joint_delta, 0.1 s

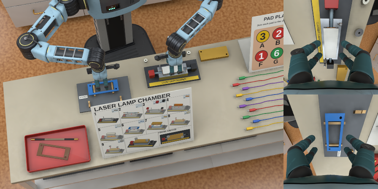R joints 96 59 -86 118 -83 96 -109, 415 -211 884, -1 0 -100, 98 -20 -1, 75, tips 19 -46 131, 19 46 131, -19 45 131, -19 -46 131. L joints 95 37 -87 99 -85 95 -129, 474 125 881, 0 0 -100, -98 19 0, 49, tips 19 33 131, 19 -32 131, -19 -32 131, -19 32 131. Torso joints 561. Base. Camera 1239 -310 2625, -36 13 -92, 36 93 -1

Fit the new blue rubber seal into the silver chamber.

R498496488485483485483485t500509500i500489500m500488500r500511500 L530548520505528539492502t500501500i500499500m500498500r500502500 T498 B500500500
